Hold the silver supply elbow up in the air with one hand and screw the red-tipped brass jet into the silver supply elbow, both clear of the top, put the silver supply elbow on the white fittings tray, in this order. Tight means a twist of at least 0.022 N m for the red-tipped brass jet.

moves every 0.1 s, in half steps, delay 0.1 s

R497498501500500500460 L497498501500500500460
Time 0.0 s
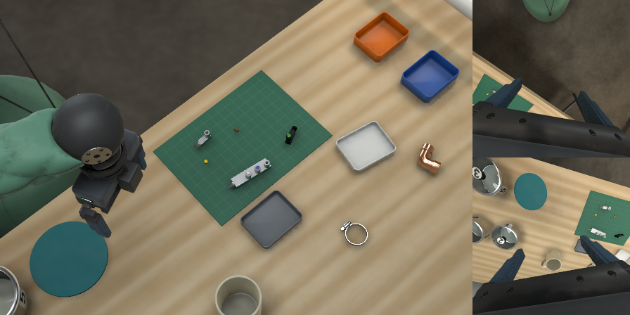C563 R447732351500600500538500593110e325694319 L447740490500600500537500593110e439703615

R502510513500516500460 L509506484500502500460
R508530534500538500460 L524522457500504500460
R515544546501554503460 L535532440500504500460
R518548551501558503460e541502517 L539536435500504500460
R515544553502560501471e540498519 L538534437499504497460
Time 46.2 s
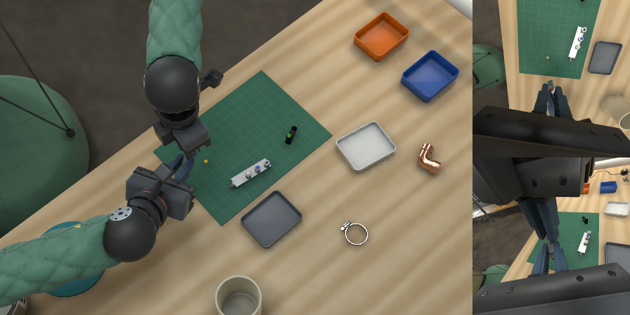C563 R466771387533545583593500463011e325745310 L467767389500600500572500431013e453713516

L499496504500384500500
L499494504498384499500e495490484
L497498503498384499500
L499496504500384500500e493488483
L499496502500386500500
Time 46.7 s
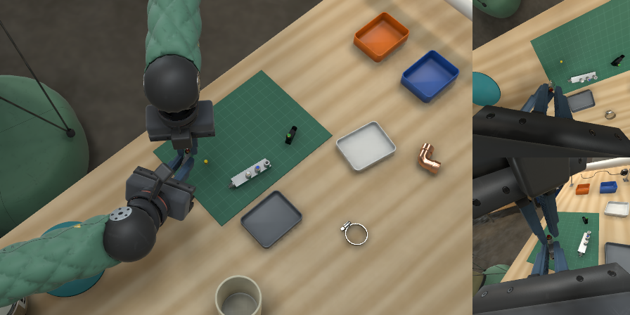C563 R466771387533545583593500463011e325745310 L467767389500600500596500528013e452708516

L499496502500384500500e493492483
L499498504500386500500
L499496504500384500500e492490485
L497496501498384499500e491484482
L499496502498410499500
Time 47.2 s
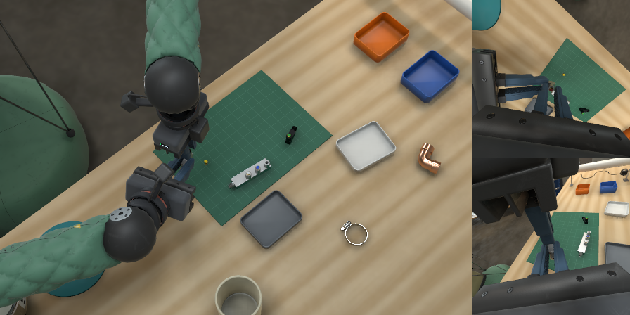C563 R466771387533545583593500463011e325745310 L467767389500600500523500597013e450701515

L499496504500456500500
L499498504500488500500
hold
hold
L499496504500502500487
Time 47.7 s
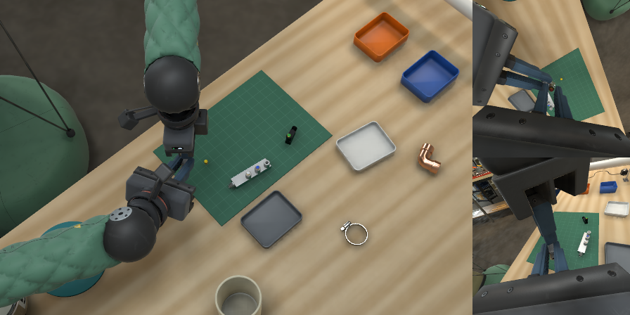C563 R466771387533545583593500463011e325745310 L467767389500600500503500600013e450700515

hold
hold
hold
L499498502500524500500
L499498502500568500500e504530487
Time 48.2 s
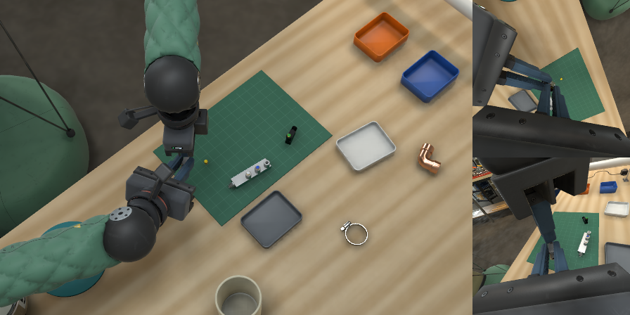C563 R466771387534545583593500463011e325745310 L467766389500600500510500599006e450701515

L499498504500600500500e506534487
L499496504500612500500e506534487
L499498504500614500500
L497498501500614500500e505536483
L499498502500616500500
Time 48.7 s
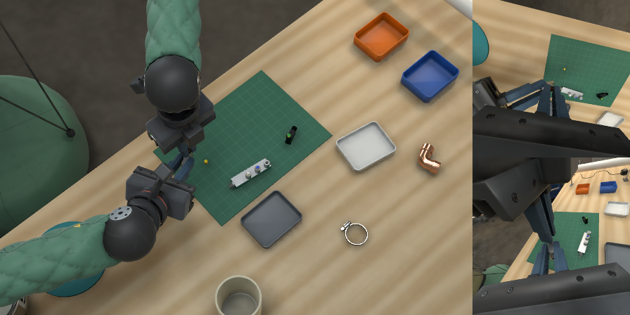C563 R466771387534545583593500463011e325745310 L467767389500600500589500545006e452707516

L499496502500612500500e503530484
L499498504500614500500
L499496504500616500500e502528486
L497498501500616500500
L497498501500616500500e502530486
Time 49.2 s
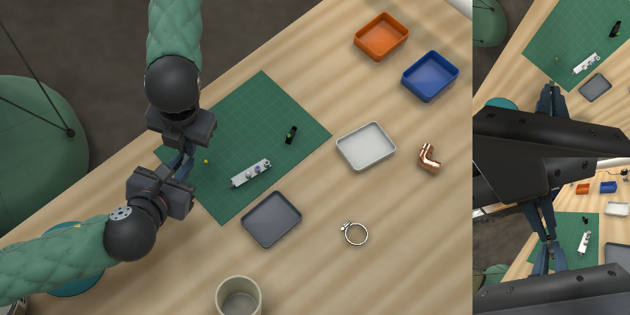C563 R466771387534545583593500463011e325745310 L467767389500600501584500446006e453712516

L497498501498614499500e502526486
L499496504498612499500
L499498504500614500500e501528484
L499498502500614500500
L499498502500614500500e500520481
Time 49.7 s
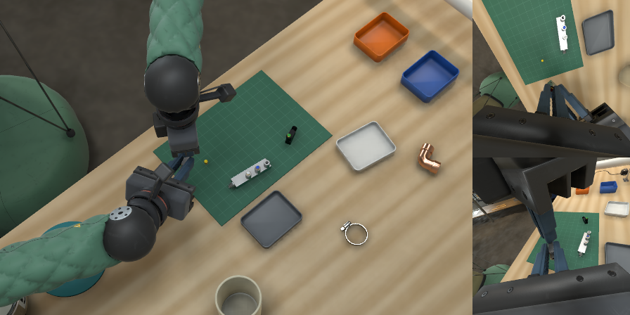C563 R466771387534545583593500463011e325745310 L467767389500600500495500400006e454717516

L499498502500614500500
L497496503500616500500e500522487
L497498503498614499500
L499498502498592499510e500520487
L499498502500544500507
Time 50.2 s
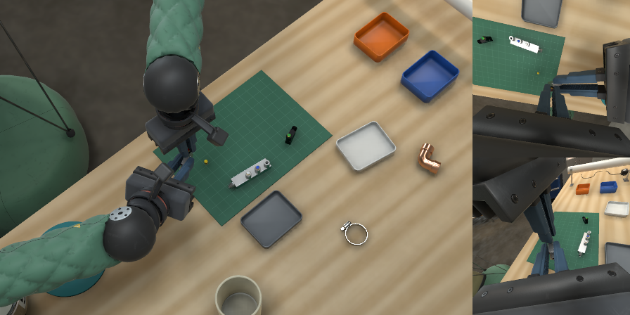C563 R466771387533545583593500463011e325745310 L467767389500600500414500449006e455720516

L499496502500512500500
hold
L497496503500474500500
L497496503500430500500e496504484
L499496502500398500500
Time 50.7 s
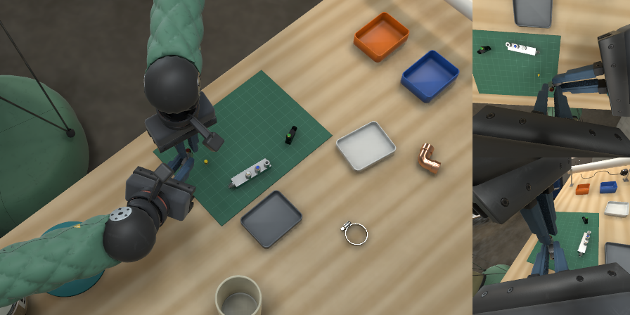C563 R466771387533545583593500463011e325745310 L467767389500600500425500434013e455719516

L499496502498388499500e496496486
L499498504498384499500
L499496504500382500500e495496488
L497496503500386500500
L497494501500386500500e494492486
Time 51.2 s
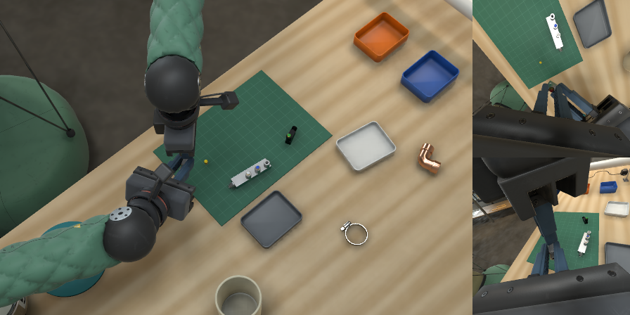C563 R466771387533545583593500463011e325745310 L467767389500600500519500402013e454716516

L499496502500388500500
L499496502500384500500e494494486
L499498504500386500500
L499496504500386500500e494492486
L499496502500386500500
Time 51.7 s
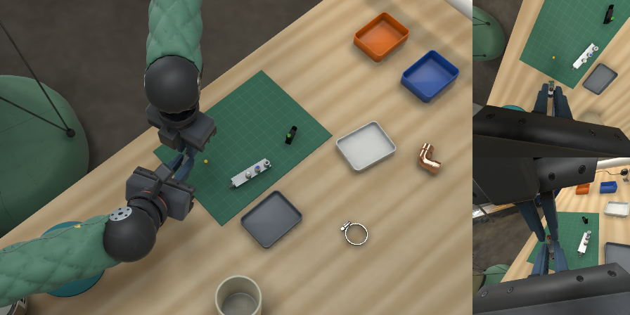C563 R466771387533545583593500463011e325745310 L467767389500600500594500467013e453711516

L497496501500386500500e493492483
L497498503500386500500
L499494504498386499500e494490486
L499496504498386499500
L499496504500384500500e493488483
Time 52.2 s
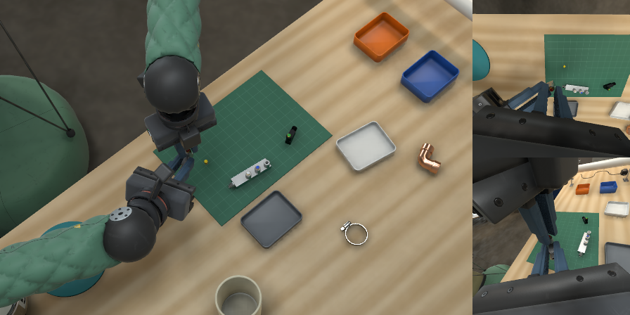C563 R466770387533545583593500463011e325745310 L467767389500600500576500565013e452706516

L499498502500384500500
L499496502500386500500e491488481
L499498504500410500500
L499494504498456499500
hold
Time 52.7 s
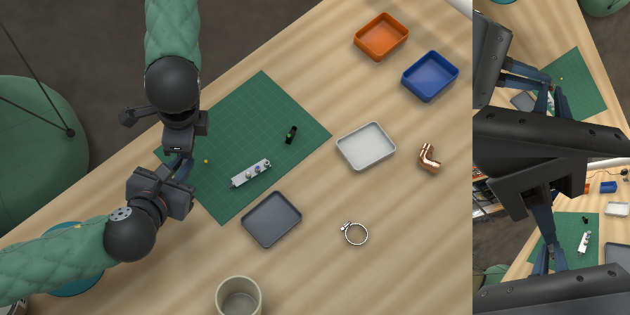C563 R466771387534545583593500463011e325745310 L467767389500600500504500600013e450701516

L499498504500500500500
hold
L499498502500500500487
L499496502
hold
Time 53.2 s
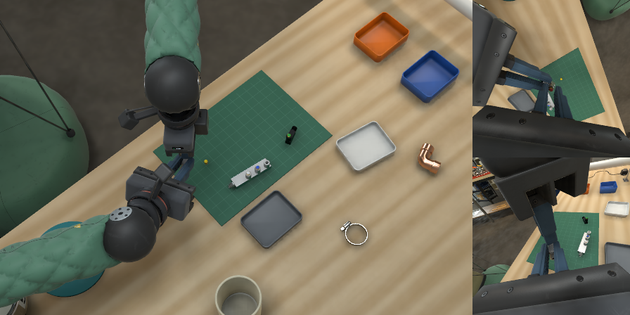C563 R466771387533545583593500463011e325745310 L467767389500600500503500600008e450701516

hold
hold
hold
L497496501500526500500
L497496501500570500500e503526484
L499496502500602500500
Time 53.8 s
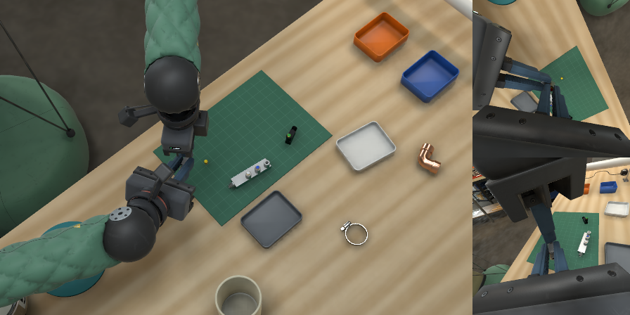C563 R466771387533545583593500463011e325745310 L467767389500600500525500597006e451702515

L499496504500614500500e506536487
L499498504500616500500
L499496504500614500500e506534487
L499496502500614500500
L497496501500614500500e503530484
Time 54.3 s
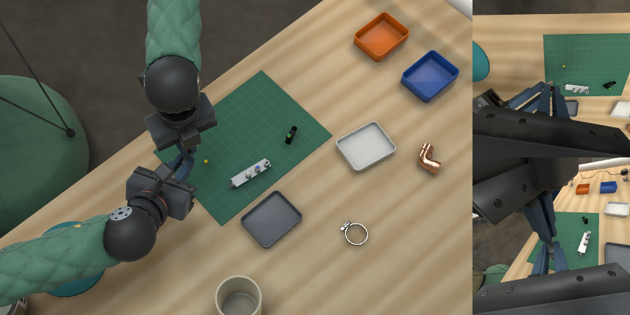C563 R466770387534545583593500463011e325745310 L467766389500600500596500527006e452708516

L497498503500616500500
L499496504500614500500e502528486
L499496504500614500500
L499496502500614500500e501526482
L499496502500616500500
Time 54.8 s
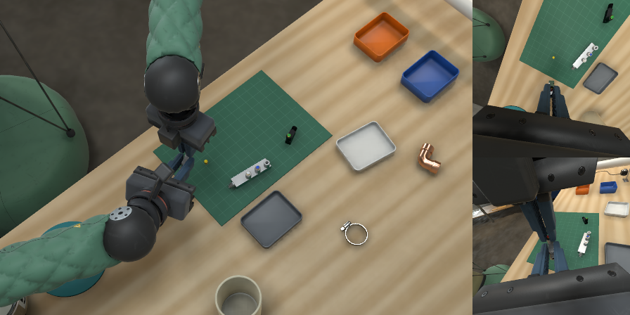C563 R466771387534545583593500463011e325745310 L467767389500600500571500430006e454713516

L499496502500614500500e500524485
L499498504500614500500
L499496502498616499500e500522485
L499496502498616499500
L499496502498616499500e500522485
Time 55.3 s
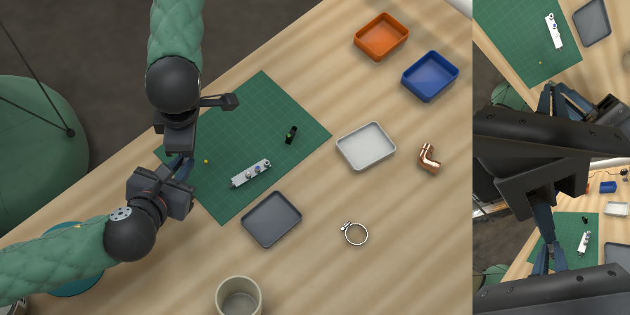C563 R466771387534545583593500462011e325745310 L467767389500600500474500403006e454717516

L499496504500612500500
L499496504500614500500e499520483
L499498502498590499510
L499496502498544499507
hold
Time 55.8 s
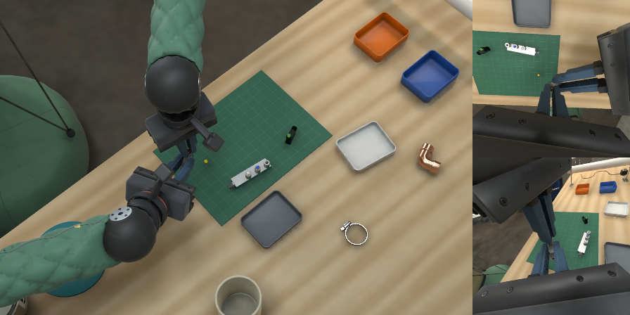C563 R466771387534545583593500463011e325745310 L467767389500600500412500453015e455720516

hold
L497496501500476500500
L497496501500432500500e496500486
L497496501500398500500
L499496504500386500500e496496486
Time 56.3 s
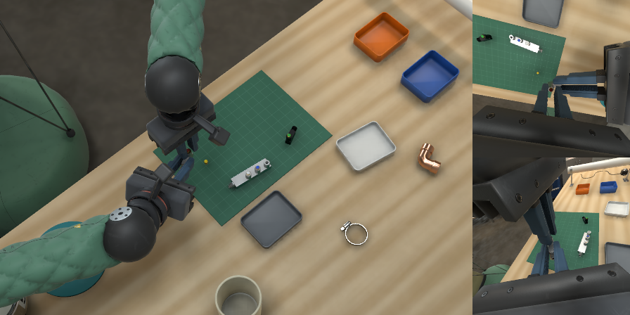C563 R466771387533545583593500463011e325745310 L467766389500600500440500420013e455718516

L499498504500386500500
L499496504501386498500e495498488
L497496501500388500500e495494484
L497496501500388500500
L499496502500384500500e495496484
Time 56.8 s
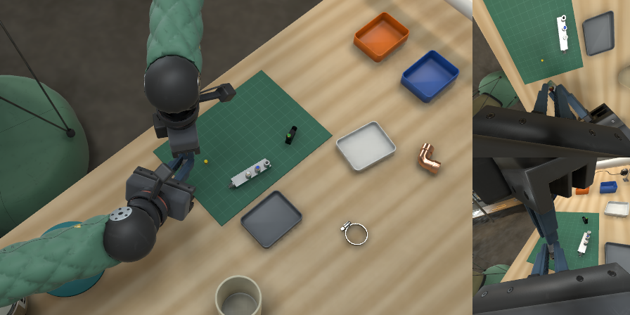C563 R466770387533545583593500463011e325745310 L467766389500600500538500407013e454715516

L499498504500384500500
L499496504500386500500e495494484
L499498504500386500500
L499496502500386500500e493492487
L497496501498386499500
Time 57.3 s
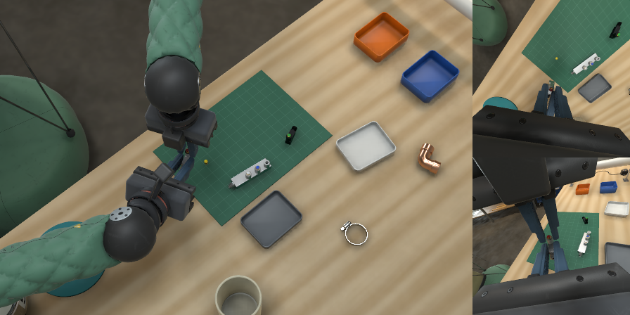C563 R466771387533545583593500463011e325745310 L467767389500600500599500487013e453711516

L497496503500386500500e493490481
L499496504500386500500
L499494502500386500500e493490483
L499498504500386500500
L499496504500384500500e493490483
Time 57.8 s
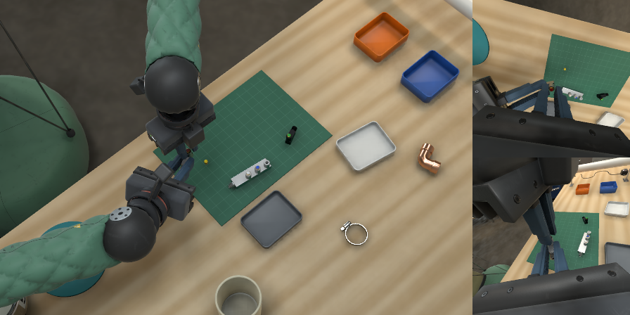C563 R466771387533545583593500463011e325745310 L467767389500600500553500585013e451705516

L499498504498382499500
L499496502498408499500e493490483
L499498504500456500500
hold
hold
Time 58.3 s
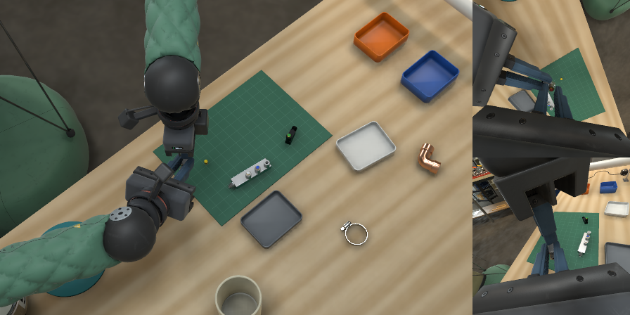C563 R466771387534545583593500463011e325745310 L467767389500600500503500600013e450701516

hold
L499496502500500500487
hold
hold
hold
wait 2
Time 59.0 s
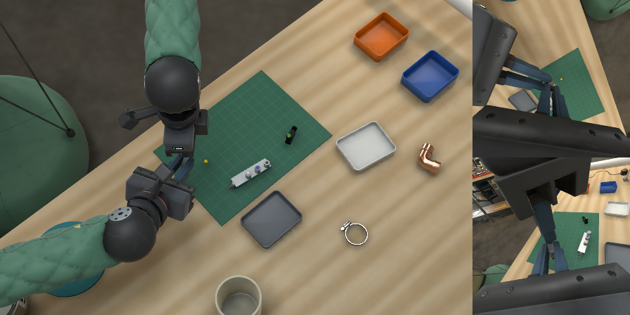C563 R466771387534545583593500463011e325745310 L467767389500600500503500600006e450701515

L499498504500524500500
L499498504500568500500
L499498504500600500500e506536487
L499496504500610500500
L499496502500612500500e505534485
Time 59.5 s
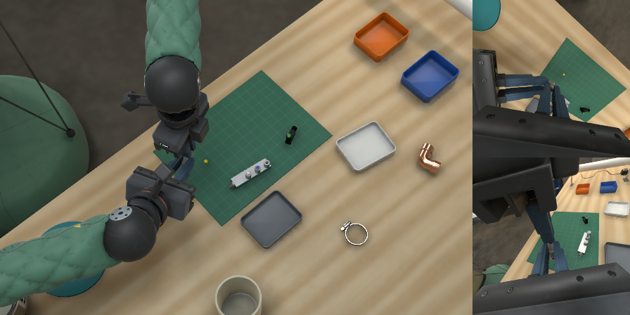C563 R466771387533545583593500463011e325745310 L467767389500600500561500579006e451705516

L499496502500612500500
L499498504500610500500e504530487
L499498504500612500500
L499496504500610500500e503528484
L499498502500610500500
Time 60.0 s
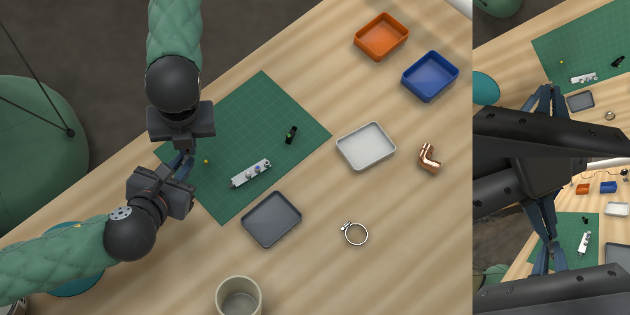C563 R466771387534545583593500463011e325745310 L467767389500600500599500490006e453710516

L499498502500612500500e501526484
L499498502500612500500
L499496504498614499500e502526486
L499496504498612499500
L499496504498612499500e501522484
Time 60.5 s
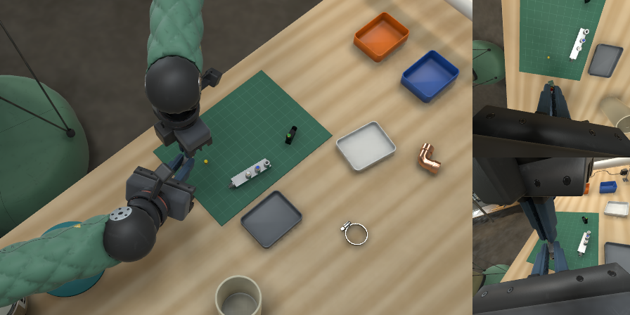C563 R466770387534545583593500462011e325745310 L467767389499600500543500410006e454715516

L499498502501602498510
L499498502501562498507
hold
L499496504498504499500
L497496503498490499500
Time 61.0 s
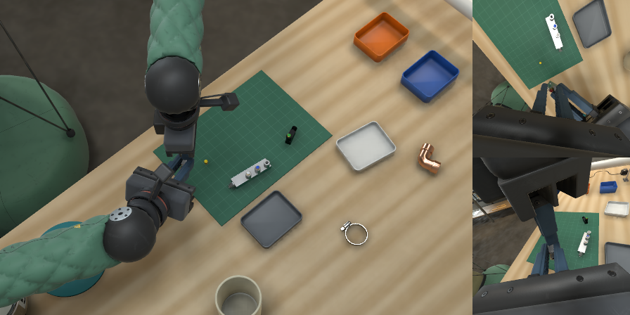C563 R466771387533545583593500463011e325745310 L467767389500600500496500400016e454717516

L497496501500448500500e496504486
L497496501500408500500
L499494502500390500500e495494484
L499498504500386500500
L499496502500384500500e494492486
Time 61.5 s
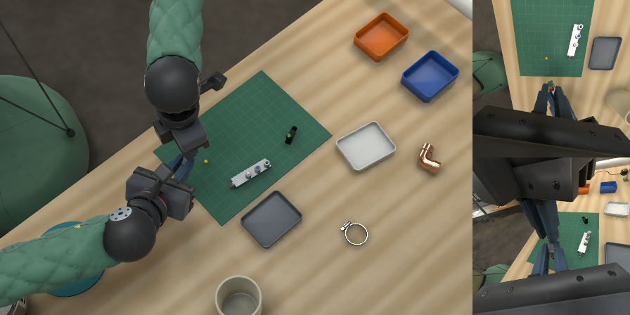C563 R466771387533545583593500463011e325745310 L467767389500600500566500425013e454714516

L497498503500386500500
L499494504500386500500e494492486
L499496502498386499500
L499496502498386499500e494492486
L497498503500396500500
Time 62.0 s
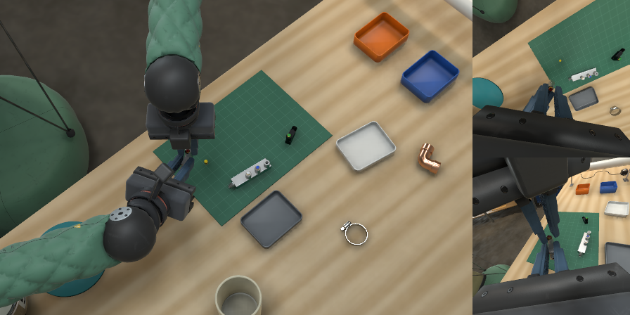C563 R466771387533545583593500463011e325745310 L467767389500600500598500521013e453709516

L499496504500436500500
hold
L499498504
hold
L497496501
hold
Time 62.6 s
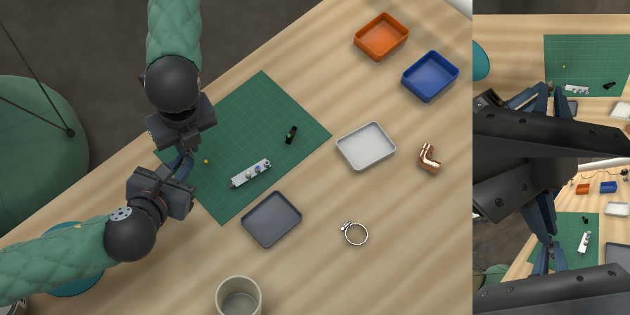C563 R466771387533545583593500463011e325745310 L467767389500600500588500547013e452708516

L497496501500500500487
hold
hold
L499496504
hold
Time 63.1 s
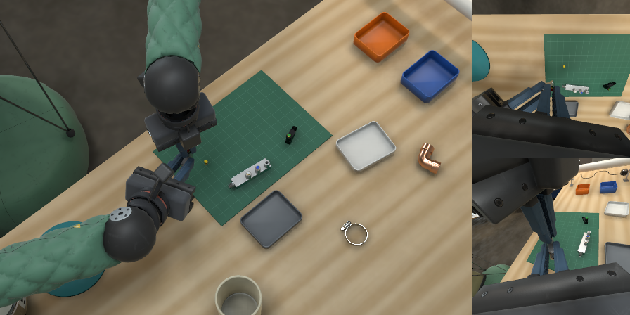C563 R466771387533545583593500463011e325745310 L467767389500600500588500547006e452708516

hold
L499496502500506500500
L499496502500528500500e498512485
L499496504500548500500
L499496504500560500500
L499496504500562500500e500522485
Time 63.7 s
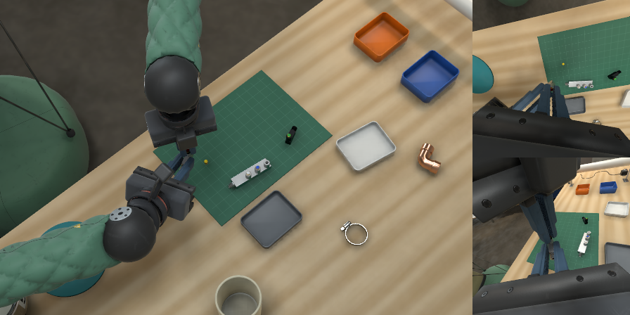C563 R466771387534545583593500463011e325745310 L467767389500600500598500519006e453709516

L499496502500560500500
L497496501500556500500
L499496504498542499500
L499496504498528499500
L499496504500522500500e498508487
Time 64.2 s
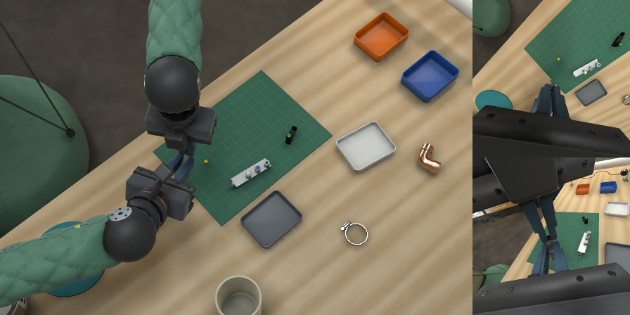C563 R466771387534545583593500463011e325745310 L467767389500600500597500476006e453712516

L499496502501520498500
L497496501501520498500
L499498504500524500500
L499496504500538500500
L499496504500552500500
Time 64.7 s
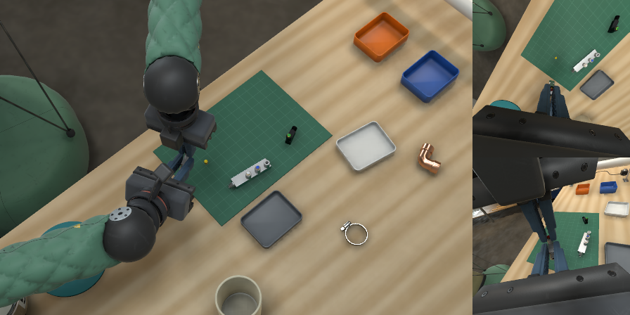C563 R466771387534545583593500463011e325745310 L467767389500600500588500453006e453713516

L499496502500560500500e499518483
L499496502500558500500
L499496504500542500500
L499496504498528499500
L499496504498522499500
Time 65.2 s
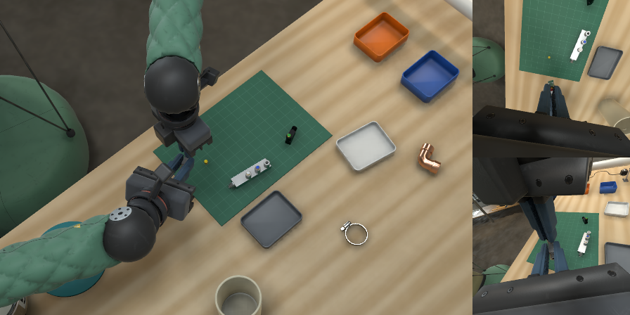C563 R466770387534545583593500463011e325745310 L467767389500600500561500420006e454715516

L499496502500520500500
L499496502500520500500e497508482
L499496502500524500500
L499496504501538498500
L499496504501552498500
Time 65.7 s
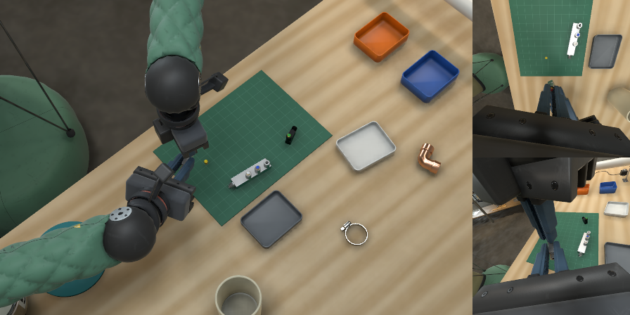C563 R466770387534545583593500462011e325745310 L467767389500600501540501408006e454715516

L499496502498560499500e500518487
L499496502498560499500
L499496504500484500500
hold
hold
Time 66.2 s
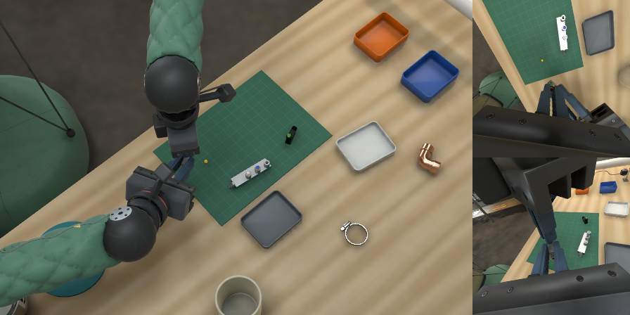C563 R466771387534545583593500463011e325745310 L467767389500600500526500403006e454717516

hold
hold
L499496504501516498500
L497496503501532498500
L497496501500538500500e497510482
L499496502500536500500
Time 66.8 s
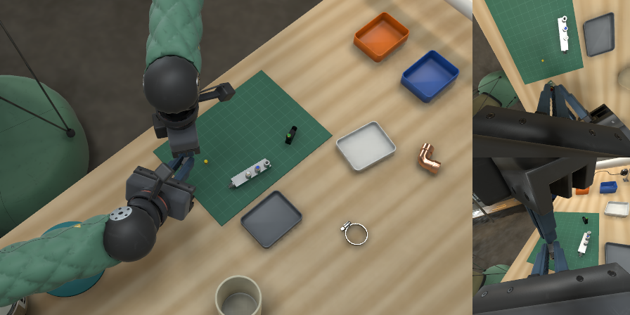C563 R466771387533545583593500463011e325745310 L467767389501600501512501401006e454717516

L499496504500524500500
hold
hold
hold
L497496501500500500514
hold
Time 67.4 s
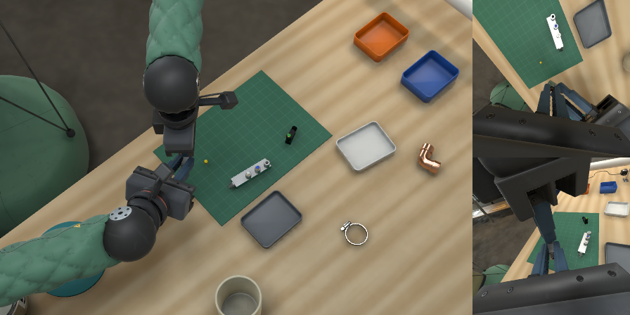C563 R466771387534545583593500463011e325745310 L467767389500600501498501400006e454717516

hold
hold
L499488504
L499474504
L496460507
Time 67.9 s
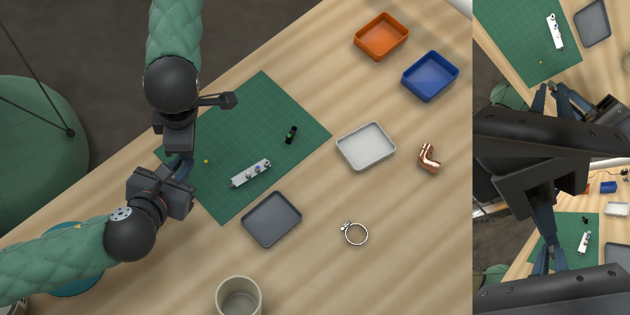C563 R466771387533545583593500463011e325745310 L467765389500600501498501400020e454716516

L487452515
L473450534e500482519
L457446558e505476539
R526500510500506500500 L447444571e506478554
R573508521500518500500 L441444576e506480556
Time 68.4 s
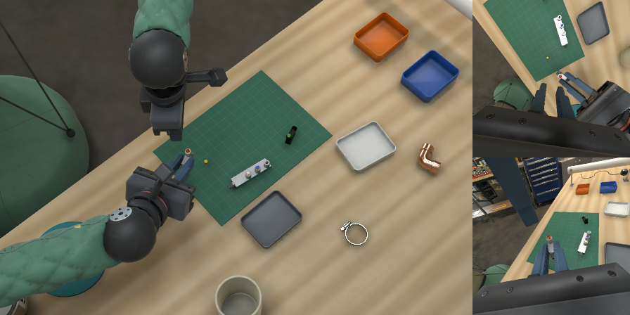C563 R467771387534545583593500462011e326745311 L461753398501600501498501400020e455709526

R610514532500526500500 L455460559
R624516532500532500500 L477478533
R623514530498532499500
R621514527499532497500e593492552 Le500510485
R620512531499532497500e596488557 L497496501
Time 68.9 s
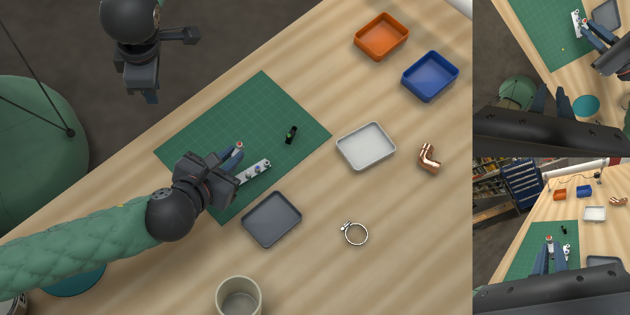C563 R496775394552545572581500442011e347743321 L453747407501600501498501400020e455706533

R620512531500532500500e596486563
R622510533500532500500
R622512531498532499500
R622516531498532499500
R618524530499528497500
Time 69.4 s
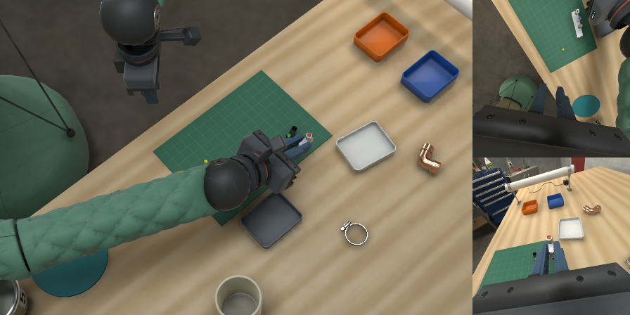C563 R528780401569545556563500422011e371737338 L453747407500600501498501400020e455706532

R618530530499526497500 L497498503
R616538530500524500500
R587530523500518500500
R544516514
hold
